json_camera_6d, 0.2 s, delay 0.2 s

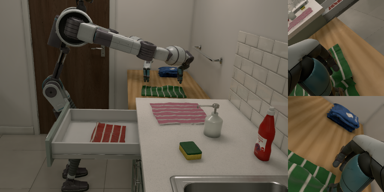R 305 -132 2288, -5 94 34, 1 -34 94, 44, tips 21 26 153, 30 91 154, 6 91 154. L 17 -145 2284, -4 95 32, 0 -32 95, 44, tips 21 -26 153, 30 -90 154, 6 -90 154. Base. Camera 1503, 5 -94 -33
{"right": {"position": [0.305, -0.132, 2.288], "rotation": [-0.999, -0.049, -0.004, 0.013, -0.338, 0.941], "gripper": 0.044, "thumb": [0.021, 0.026, 0.153], "index": [0.030, 0.091, 0.154], "middle": [0.006, 0.091, 0.154]}, "left": {"position": [0.017, -0.145, 2.284], "rotation": [-0.999, -0.036, -0.010, 0.002, -0.320, 0.947], "gripper": 0.044, "thumb": [0.021, -0.026, 0.153], "index": [0.030, -0.090, 0.154], "middle": [0.006, -0.090, 0.154]}, "base": [0.000, 0.000, 0.000]}

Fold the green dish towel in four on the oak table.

{"right": {"position": [0.304, -0.133, 2.286], "rotation": [-0.999, -0.049, -0.004, 0.013, -0.338, 0.941], "gripper": 0.044, "thumb": [0.021, 0.026, 0.153], "index": [0.030, 0.091, 0.154], "middle": [0.006, 0.091, 0.154]}, "left": {"position": [0.015, -0.145, 2.284], "rotation": [-0.999, -0.036, -0.010, 0.002, -0.320, 0.947], "gripper": 0.044, "thumb": [0.021, -0.025, 0.153], "index": [0.030, -0.090, 0.154], "middle": [0.006, -0.090, 0.154]}, "base": [0.000, 0.000, 0.000]}
